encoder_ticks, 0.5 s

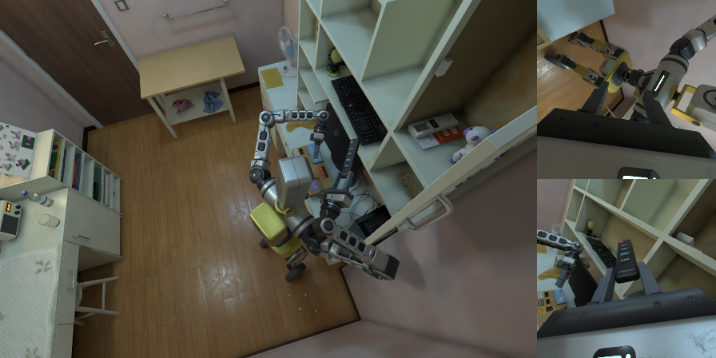R joints 148 52 -49 123 -89 88 21, 220 -131 797, 90 44 4, 29 -67 69, 40. L joints 123 41 -112 89 -14 98 -6, 344 120 489, -62 -49 -62, -51 -35 79, 61. Torso joints 481. Base. Camera -207 -332 1632, 22 39 -89, 79 -61 -8
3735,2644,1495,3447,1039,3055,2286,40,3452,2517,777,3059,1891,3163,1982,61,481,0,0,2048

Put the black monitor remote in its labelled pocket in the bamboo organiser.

3671,2700,1545,3457,1158,3030,2025,30,3531,2484,797,3010,2126,3120,2244,58,482,0,0,2048
